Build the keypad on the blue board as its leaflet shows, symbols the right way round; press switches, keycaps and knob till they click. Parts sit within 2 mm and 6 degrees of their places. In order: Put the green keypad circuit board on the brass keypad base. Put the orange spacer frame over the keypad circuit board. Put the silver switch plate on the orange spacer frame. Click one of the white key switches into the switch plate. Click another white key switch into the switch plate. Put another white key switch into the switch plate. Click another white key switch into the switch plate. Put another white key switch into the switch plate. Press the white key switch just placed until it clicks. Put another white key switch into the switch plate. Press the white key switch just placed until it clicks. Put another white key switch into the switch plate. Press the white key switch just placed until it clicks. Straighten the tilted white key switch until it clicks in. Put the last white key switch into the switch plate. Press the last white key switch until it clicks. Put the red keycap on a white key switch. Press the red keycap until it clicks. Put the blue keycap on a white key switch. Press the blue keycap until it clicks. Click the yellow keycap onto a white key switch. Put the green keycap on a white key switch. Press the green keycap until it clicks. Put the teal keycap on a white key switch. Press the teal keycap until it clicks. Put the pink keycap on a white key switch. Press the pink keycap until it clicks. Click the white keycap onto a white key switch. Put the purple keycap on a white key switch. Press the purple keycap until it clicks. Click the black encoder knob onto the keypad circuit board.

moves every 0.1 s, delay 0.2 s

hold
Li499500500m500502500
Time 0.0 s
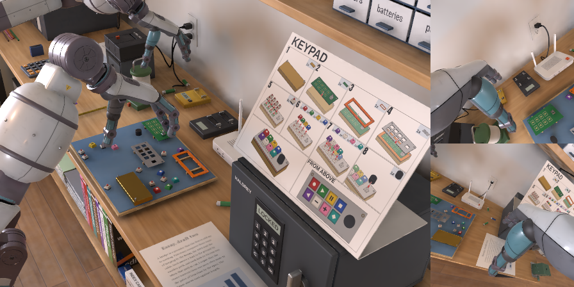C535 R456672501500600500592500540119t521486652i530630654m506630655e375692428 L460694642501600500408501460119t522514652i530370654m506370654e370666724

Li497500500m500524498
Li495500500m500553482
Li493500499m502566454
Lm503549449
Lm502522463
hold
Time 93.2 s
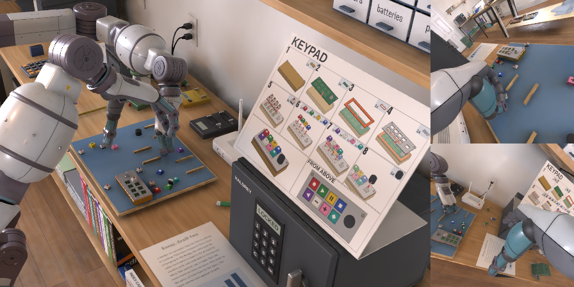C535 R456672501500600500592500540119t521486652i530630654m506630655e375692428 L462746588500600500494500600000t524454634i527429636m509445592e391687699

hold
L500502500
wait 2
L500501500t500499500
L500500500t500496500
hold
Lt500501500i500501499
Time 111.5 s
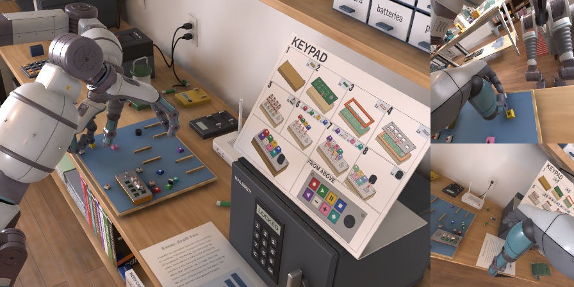C535 R456672501500600500592500540119t521486652i530630654m506630655e375692428 L397747589500600500557500582000t524454633i527430635m509446593e379692714

hold
hold
hold
hold
Lt500496500
L500500500
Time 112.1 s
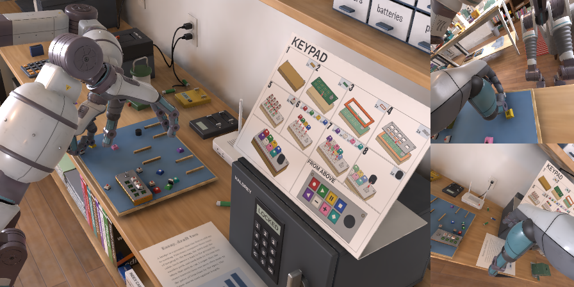C535 R456672501500600500592500540119t521486652i530630654m506630655e375692428 L397748589500600500557500582000t524453633i527430635m509446593e378693714

Lt500501500
Lt500501500i500503499m500500499
Lt500499499i500504498m500500497
Lm500501496
Lt500497499m500500496
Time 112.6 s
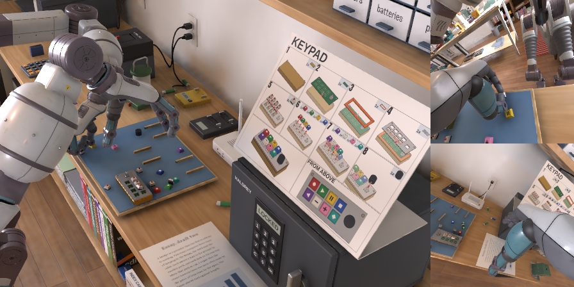C535 R456672501500600500592500540119t521486652i530630654m506630655e375692428 L397748589500600500557500582000t524453633i527430635m509446592e378693714

Li500502500m500500496
Lt500497499m500500496
Li500503499m500500496
L500500500t501496498i501504498m500500496
L500499500t501495498m500500496
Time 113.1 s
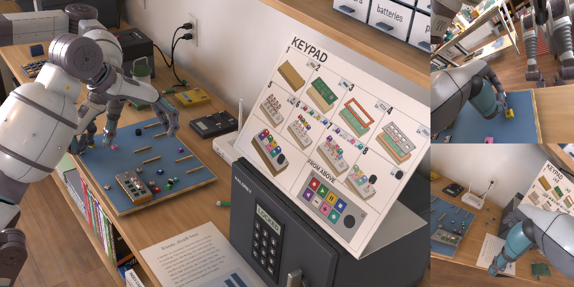C535 R456672501500600500592500540119t521486652i530630654m506630655e375692428 L397748589500600500557500582000t524451633i528432635m509446585e378693714

L500498500m500500496
L501498499m500499497
L504497496
L508495492500501501500m500499499e509494491
L516492485500503501500
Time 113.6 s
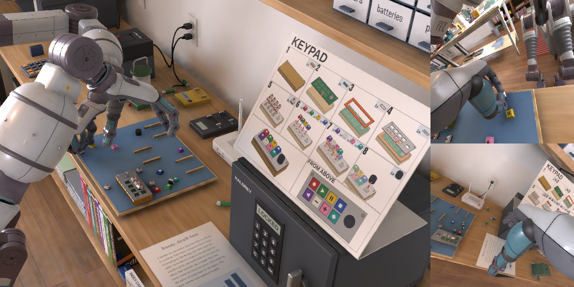C535 R456672501500600500592500540119t521486652i530630654m506630655e375692428 L398747588500600500557500582000t524451633i528432635m509445580e379693713

L524489477500504500500
L532487469500505500500e528494463
L538486464500506500500e531492455
L541486461500506499500e531492450
L541487460500506499500e528493449
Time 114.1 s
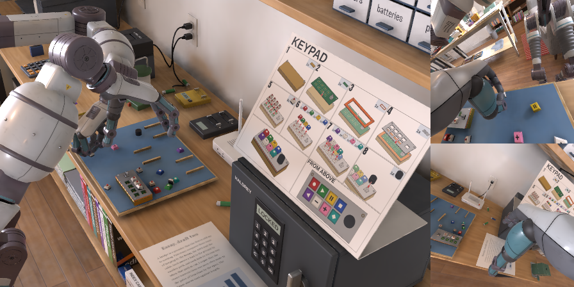C535 R456672501500600500592500540119t521486652i530630654m506630655e375692428 L409741577499600500563501578000t524451633i528432635m509444579e388691701

L540489460500506500500e525494447
L541491461500507499500e522494445
L541495461500507499500e519495443
L540499461500506499500e516495441
L538503463500506499500e512497442
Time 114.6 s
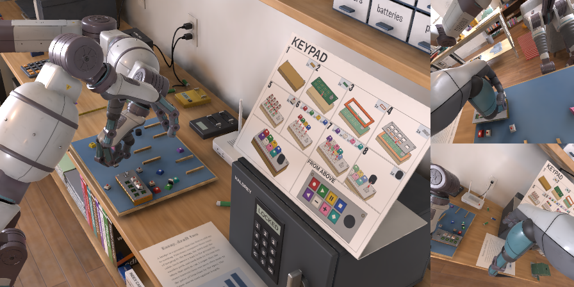C535 R456672501500600500592501540119t521486652i530630654m506630655e375692428 L433735553498600499573502568000t524451633i528432635m509444579e405687666

L535505467500506498500e509497444
L528507474500504498500e505500455
L520508481500503498500e502500467
L512507490e501500481
L505505496e500501493
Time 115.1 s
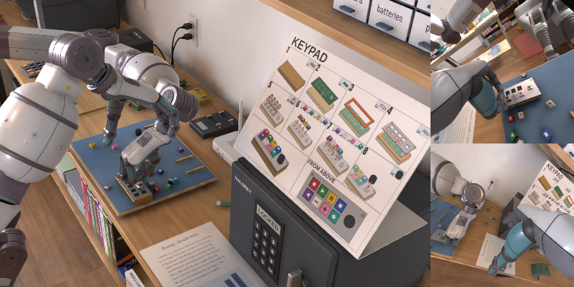C535 R456672501500600500592501540119t521486652i530630654m506630655e375692428 L449737538498600499579502562000t524451633i528432635m509444579e409686642

L502503499500500499500e500500498
hold
hold
hold
L500501501500501500500
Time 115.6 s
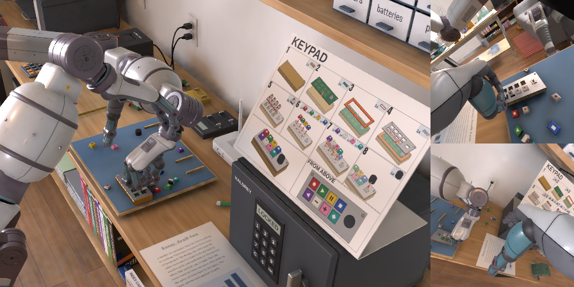C535 R456672501500600500592500540119t521486652i530630654m506630655e375692428 L451739536499600499579502561000t525451633i528432635m509444579e409687636

L500502501501502500500
L500503500
L500504499
L500505500
L500505500
L500504500
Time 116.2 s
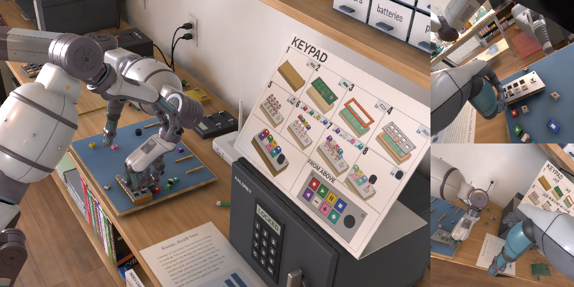C535 R456672501500600500592500540119t521486652i530630654m506630655e375692428 L451740536499600500580501560000t525451633i528432635m509444579e409687635

L500503500
hold
hold
hold
L500502500t501494497i501507497
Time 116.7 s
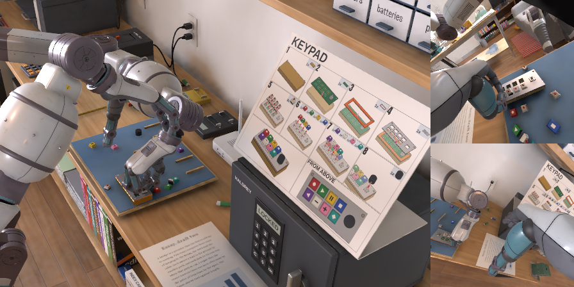C535 R456672501500600500592500540119t521486652i530630654m506630655e375692428 L451742536499600500580501560000t525451633i528432635m509444579e409688635

L500504500t501493497
L500506500i501507496
L500508500
L500510500
L500510500
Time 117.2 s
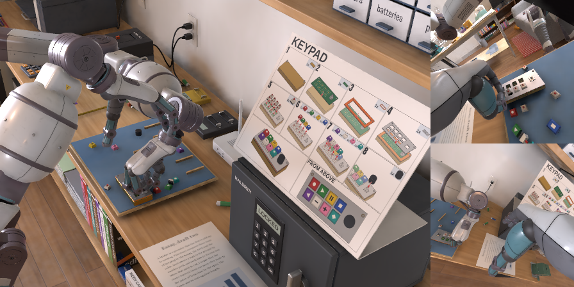C535 R456671501500600500592500540119t521486652i530630654m506630655e375692428 L451743536499600500580501560000t524451633i528432635m509444579e409689635

L500510501
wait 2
L500505501t501496499i501504499
L500501501t500500501i500501500
L500499501t500501500i500500499
L500497501t500500499i500500499e501495501
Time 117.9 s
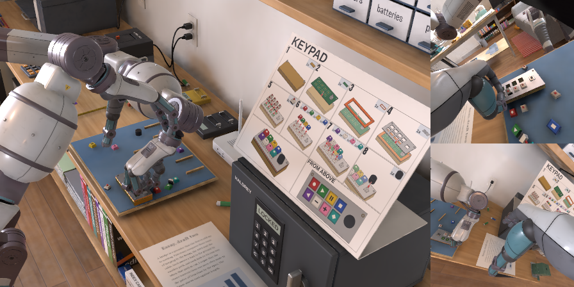C535 R455672501500600500592500540119t521486652i530630654m506630655e375692428 L451743536499600500580501560000t524451632i528432634m509444579e409689635

L500495500
L500494500i500501500
L501496501500497501500t500501501i500499501m500501505
L502497503500493501500t500502501m500500507
L503497506500486500500i500498501m500500507
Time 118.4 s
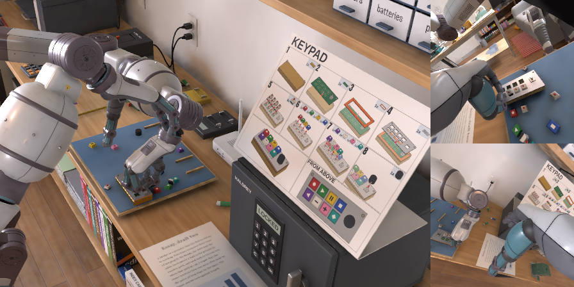C535 R456672501500600500592500540119t521486652i530630654m506630655e375692428 L451741536499600500580501560000t524451631i528432633m509444579e409688636

L504496508500479499500t500502501m500500507e498498533
L505496511500472499500i499499501m500501506e497496542
L506497513500467500500m500501505e494495548
L508499514499464500500m500500503e492493549
L508499514499463500500e491488547
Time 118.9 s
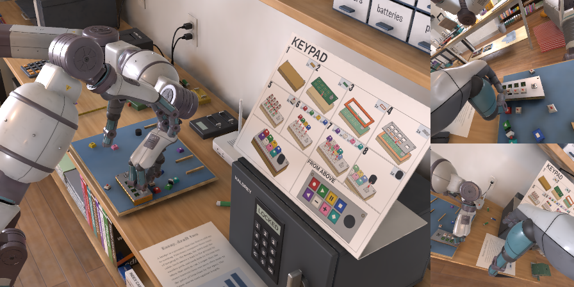C535 R456672501500600500592500540119t521486652i530630654m506630655e375692428 L453739540499600501553500585000t524454633i527430635m509446591e408687648

L507500514499464499500e491483542
L507501514499464499500e490476538
L507503514499464499500e490470532
L506505513499466499500e492465522
L505506511499470499500
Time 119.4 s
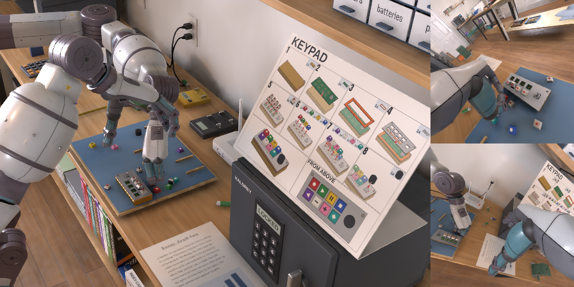C535 R456672501500600500592500540119t521486652i530630654m506630655e375692428 L458740548499600500488499599000t524454633i527430635m509446593e404678670

L505507509500475499500
L504507507500482500500
L503504504500489500500
L501503502500495499500
hold
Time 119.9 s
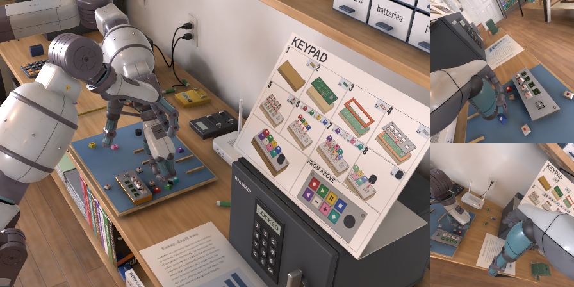C535 R456672501500600500592500540119t521486652i530630654m506630655e375692428 L461743553499600500444500583000t524454633i527430635m509446593e401663677

hold
hold
L499500500
L498500500e500495499
L495500499
L492500497
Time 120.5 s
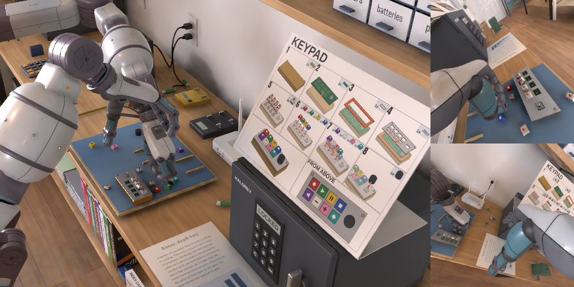C535 R456672501500600500592500540119t521486652i530630654m506630655e375692428 L460743553500600500443500582000t524454633i527430635m509446593e401663677

L492502497
L492504498
L495506499
L497507499
L498507499
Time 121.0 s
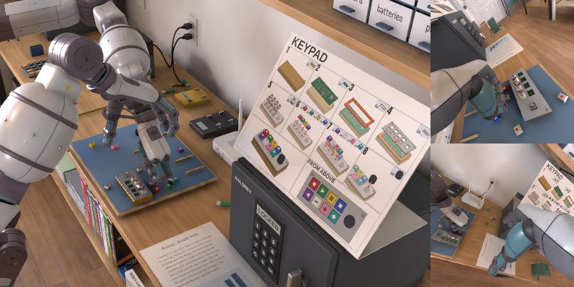C535 R456672501500600500592500540119t521486652i530630654m506630655e375692428 L456744552500600500443500582000t524454633i527430635m509446593e401662677

L499506500
L500505500
L500504500
hold
hold
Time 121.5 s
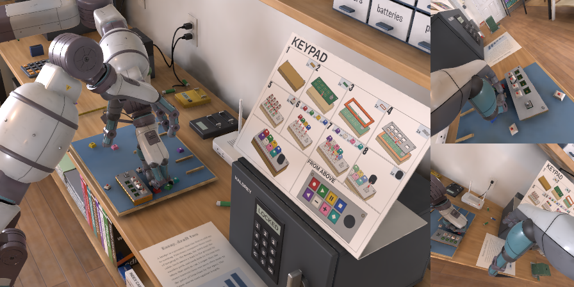C535 R456672501500600500592500540119t521486652i530630654m506630655e375692428 L456747551500600500443500582000t524454633i527430635m509446593e401663677

hold
Lt500500501i500502500
Lt500496501i501505500
L500500500t500501501i500501500
Lt500499499i500502498m500500499
Lt500498498i500503497m500500496
hold
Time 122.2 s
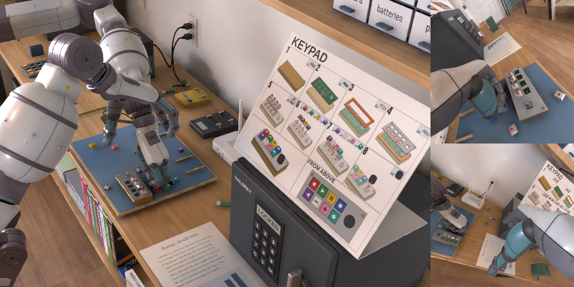C535 R456672501500600500592500540119t521486652i530630654m506630655e375692428 L456747551500600500443501582000t524453634i527430636m509446593e401664677

Lt500497499m500500496
Li500501500m500500496
Lm500500496
Lt501498499i501502499m500500496
L500499500t501499500i500501500m500500496
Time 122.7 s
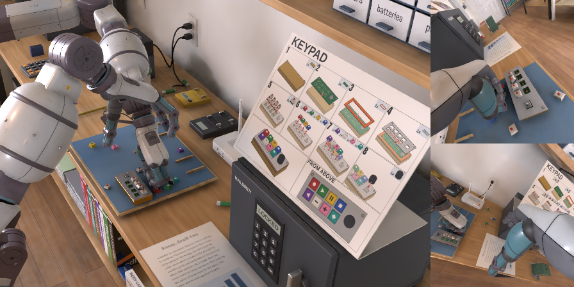C535 R456672501500600500592500540119t521486652i530630654m506630655e375692428 L456748551500600500443500582000t524452632i528432634m509445587e401664677

L500498500m500500498
L500497500
L500496500500502500500t500499500m500500501
L498495500500505500500
L496493499500510500500e499499502
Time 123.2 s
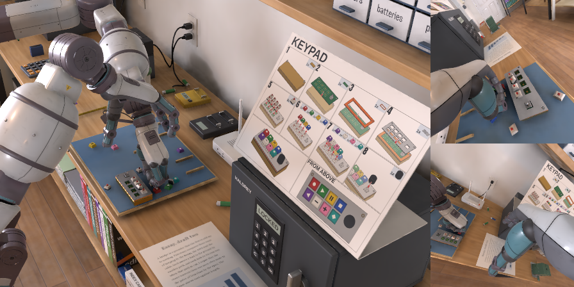C535 R456672501500600500592500540119t521486652i530630654m506630655e375692428 L456747551500600500443500582000t524452633i528432634m509445583e401663677

L495491498500514501500i500502500
L493488497500519501500
L491488497500523500500t500498499i500502499
L489488497500526500500t500497498i500502498m500500498
L489489497501528501500i500503498m500499497e504521492
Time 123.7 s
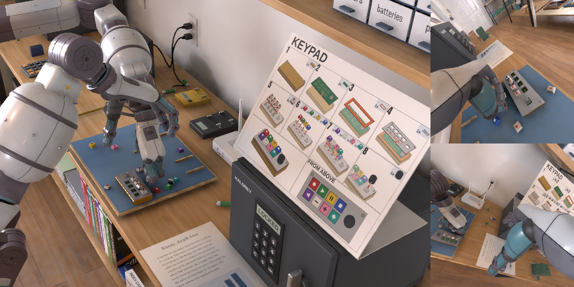C535 R456672501500600500592500540119t521486652i530630654m506630655e375692428 L453742551500600500462500592000t524452633i528433635m509445583e401665678

L489491496501528501500t501496498i501504498e505519488
L489493496501528501500m500499498e505519486
L489497497501528501500m500500498e506518482
L489500496501527501500t500495498e506515479
L489501496501527501500e506512477
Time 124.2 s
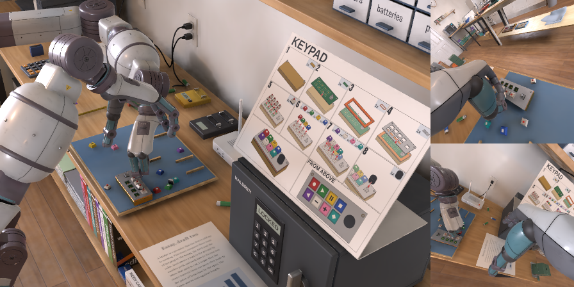C535 R456672501500600500592500540119t521486652i530630654m506630655e375692428 L448737549501600501511499599000t524451633i528433635m509444580e403676675

L489500496501528500500e506510476
L489502497501527500500e506507476
L489503497501525501500e506504475
L491504497501521501500
L493505498502517500500
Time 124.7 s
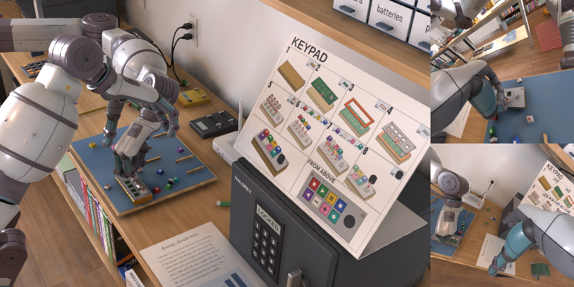C535 R456672501500600500592500540119t521486652i530630654m506630655e375692428 L442737548501600500559499581000t524451633i528433635m509445579e406683664

L495505499502512500500t500496498
L498503499501507500500i500505498
L499502499t500497499i500503498
Lt500498499i500502499m500500502
Lm500500503
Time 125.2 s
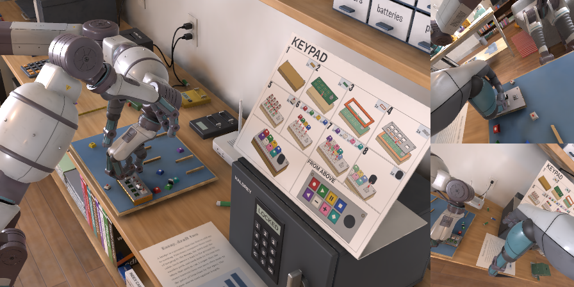C535 R456672501500600500592500540119t521486652i530630654m506630655e375692428 L438739547501600501579498562000t524451633i528433635m509445579e407685656

Lm500501503
Lm500501503
L500500500501500500500
L500500500502500500500
L500501500504499501500
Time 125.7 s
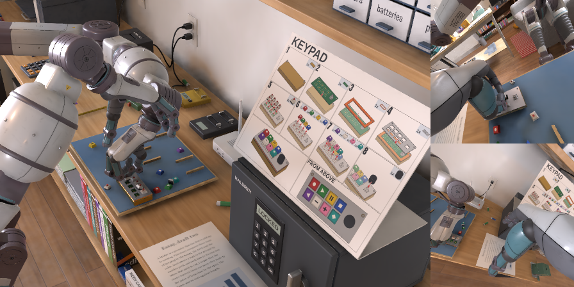C535 R456672501500600500592500540119t521486652i530630654m506630655e375692428 L438739547501600501579498561000t524451633i528433635m509445582e407685655

L501503500505498501500
L501504499504498500500
L500504499502499500500
L500504500
L500504500e500499500
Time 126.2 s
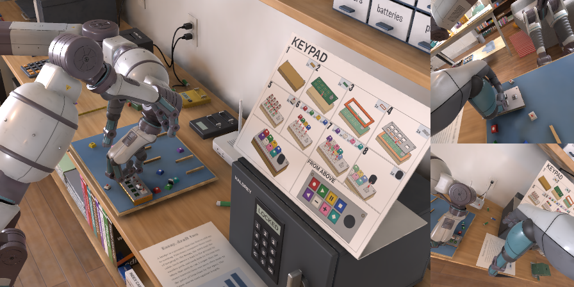C535 R456672501500600500592500540119t521486652i530630654m506630655e375692428 L438740547500600508578495563000t524451633i528433635m509446583e408684652

L500503500
L500502500
hold
hold
hold
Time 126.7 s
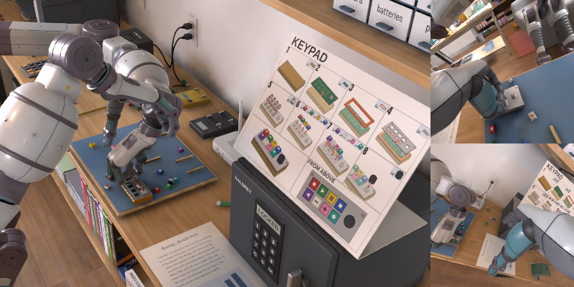C535 R456672501500600500592500540119t521486652i530630654m506630655e375692428 L438742547500600508578495563000t524451633i528433635m509446583e408684652

Lt500499499i500501499
L500499500t501500500i500501500
L500498500t500501500i500499500
L499497500
L497497498500500499500t500503500i500496500m500500502
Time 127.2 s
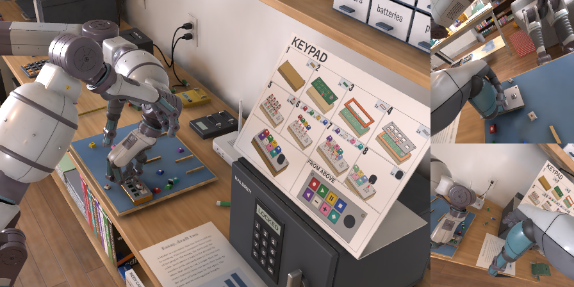C535 R456672501500600500592500540119t521486652i530630654m506630655e375692428 L438742547500600508578495563000t524452633i528433635m509446583e408684652

L495499496500500497500t500506500i499493500m500500506
L492500494500500494500t500510500i499491500m500500507
L490500493500500493500i499492500m500500506
L493500495m500500504
L497501498499500498500
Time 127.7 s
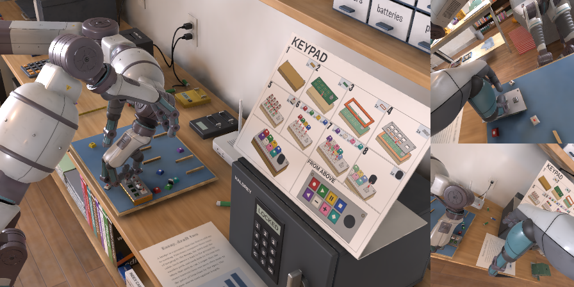C535 R456672501500600500592500540119t521486652i530630654m506630655e375692428 L436741545506599508577490563004t524459633i527424635m509446590e408682653

L499503500
L500504500e500499501
L500506500
L500507500
L500509500
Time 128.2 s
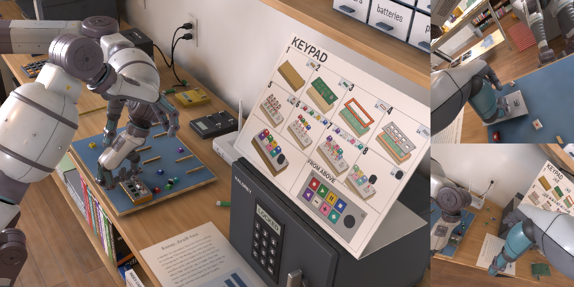C535 R456672501500600500592500540119t521486652i530630654m506630655e375692428 L435742544510599508577488563009t524462632i526421635m509446592e408681654

L500511500
L500512500t500501502
L500512500t501501503
Lt501502504
hold
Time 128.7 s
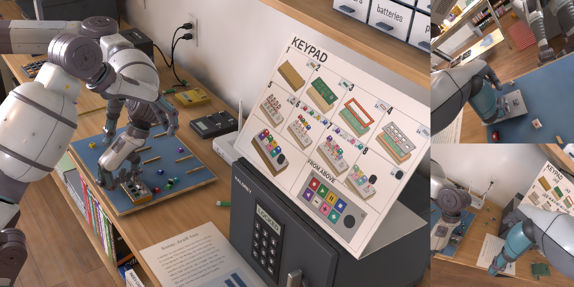C535 R455671501500600500592500540119t521486652i530630654m506630655e375692428 L435743544510599508577487563008t524462630i526421635m509446592e408682654

Lt501502505
hold
Lt501502506
L500513500
L500512500t500501504i500501500
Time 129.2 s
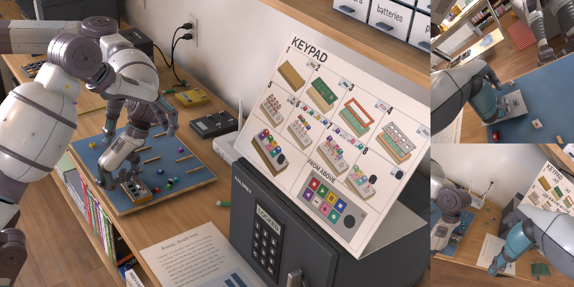C535 R455671501500600500592500540119t521486652i530630654m506630655e375692428 L435743544511599508577487563009t524463631i526421635m509446592e408682654

L500508500t500498502i500505500
L500504500t500497502
L500499500i500505500
L500496500499501502500i500505500e500497500
L500495502499504502500t500497500
L501495505499508501500t500496500i500502500
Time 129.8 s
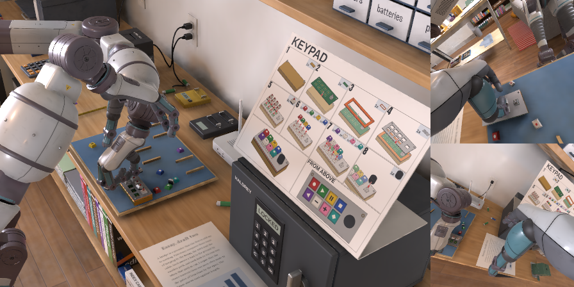C535 R456672501500600500592500540119t521486652i530630654m506630655e375692428 L435742544510599508577487563005t524461633i527426635m509446592e408682654

L502496511499515501500t500496500
L504496516499523502500t500496500
L505497520499530503500t500500499i500502499e502500488
L505499523500535504500t501497498i501505498m500500498e502497485
L505501524501538504500t500498500i500500501m500500501e502497483
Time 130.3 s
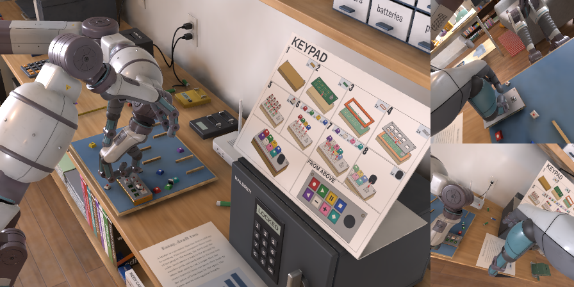C535 R456672501500600500592500540119t521486652i530630654m506630655e375692428 L435740548509600504589490544000t524456633i527429635m509446592e408682653

L505505524501538504500t500498500i500501500m499500500e502498484
L505507521501533504500t500500501i500497501m500500501e502498486
L505507517502527503500e501497489
L503507512502519502500e501497491
L501505507502512501500e501498493
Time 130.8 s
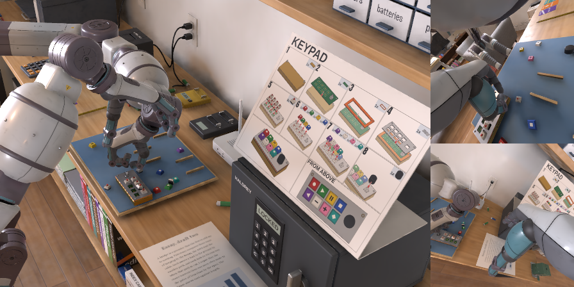C535 R456672501500600500592500540119t521486652i530630654m506630655e375692428 L438741560502600498598498481000t524454633i527431635m508446592e409682647

L501502503502506500500
L500501501
hold
hold
L501500500500501499500
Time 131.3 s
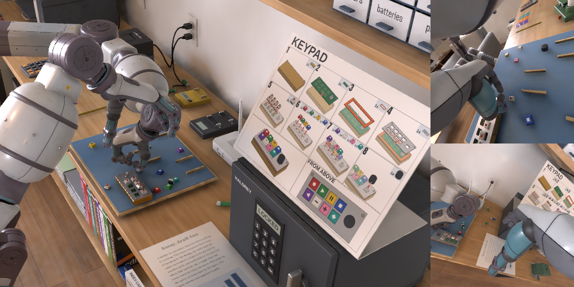C535 R456672501500600500592500540119t521486652i530630654m506630655e375692428 L439743564500600500592500461000t524454633i528429635m509446592e409681644

L501499501500502499500
L502499501500504500500
L503499502500507500500
L504500503500509500500
L505500503500510500500e500491497
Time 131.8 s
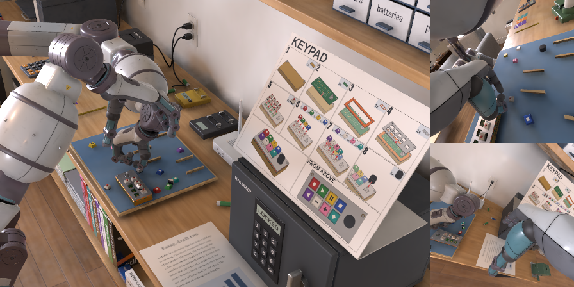C535 R456672501500600500592500540119t521486652i530630654m506630655e375692428 L440743564500600500590500457000t524454633i528429635m509446592e409680644

L505502503500511500500e501488494
L505503503500511500500e501489494
L504505503500510500500e501494495
L503505502500508500500e500497497
L502505501500505499500
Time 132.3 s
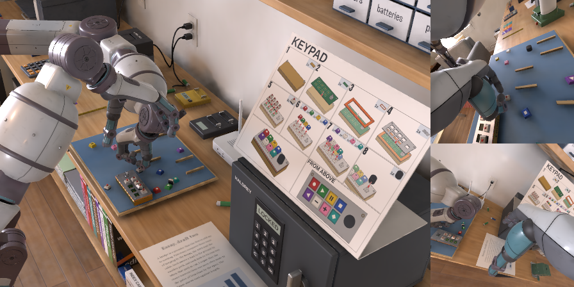C535 R456672501500600500592500540119t521486652i530630654m506630655e375692428 L442744566500600500580500440000t524454633i528429635m509446592e409676641

L501503501500503499500
L500503500
L500503500
L500503500
L500503500
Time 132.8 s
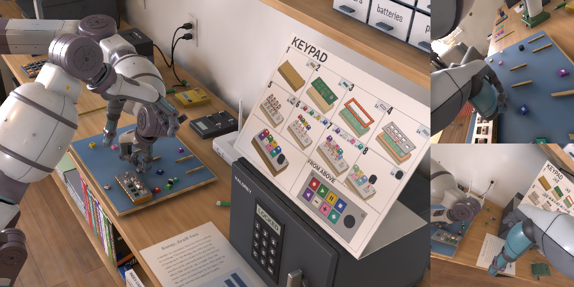C535 R456672501500600500592500540119t521486652i530630654m506630655e375692428 L443746567500600500576500435000t524454633i528429635m509446592e409676641

L500503500
L500503500
L500502500
hold
L500501500
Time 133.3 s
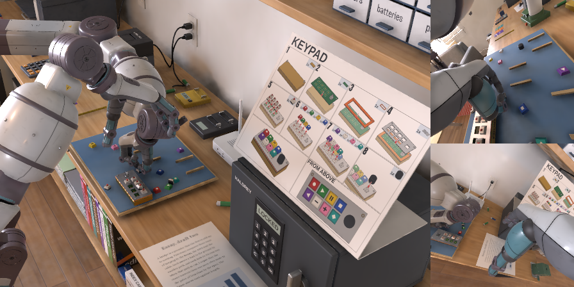C535 R456672501500600500592500540119t521486652i530630654m506630655e375692428 L443748567500600500576500435000t524454633i528429635m509446592e409677641

hold
hold
Lt500497501i500503500
L501500500t500496501i500505500
Lt500500501i500502500
